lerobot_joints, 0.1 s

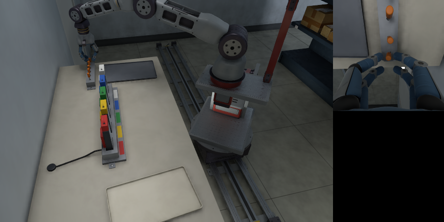R joints 81 67 41 0 72 -28, 405 -767 70, 0 0 -100, 60 -80 0, 21, tips 18 -19 147, 18 19 147, -18 19 147, -18 -19 147. Torso joints 389. Base. Camera 1335 142 744, -68 -31 -66, -42 91 0
{"j1.pos": 81.4, "j2.pos": 66.9, "j3.pos": 41.0, "j4.pos": -0.2, "j5.pos": 72.3, "j6.pos": -28.1, "grip.pos": 17, "thumb_x.pos": 18.2, "thumb_y.pos": -18.9, "thumb_z.pos": 146.6, "index_x.pos": 18.4, "index_y.pos": 18.6, "index_z.pos": 146.6, "middle_x.pos": -18.4, "middle_y.pos": 18.7, "middle_z.pos": 146.6, "ring_x.pos": -18.4, "ring_y.pos": -18.7, "ring_z.pos": 146.7, "t1.pos": 388.8, "forward.pos": 0.0, "left.pos": 0.0, "turn_left.pos": 0.0}

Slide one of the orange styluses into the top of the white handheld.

{"j1.pos": 81.4, "j2.pos": 66.8, "j3.pos": 41.0, "j4.pos": -0.2, "j5.pos": 72.3, "j6.pos": -28.1, "grip.pos": 16, "thumb_x.pos": 18.2, "thumb_y.pos": -17.4, "thumb_z.pos": 146.6, "index_x.pos": 18.4, "index_y.pos": 16.8, "index_z.pos": 146.7, "middle_x.pos": -18.4, "middle_y.pos": 16.8, "middle_z.pos": 146.6, "ring_x.pos": -18.4, "ring_y.pos": -16.7, "ring_z.pos": 146.7, "t1.pos": 388.8, "forward.pos": 0.1, "left.pos": 0.1, "turn_left.pos": 0.0}
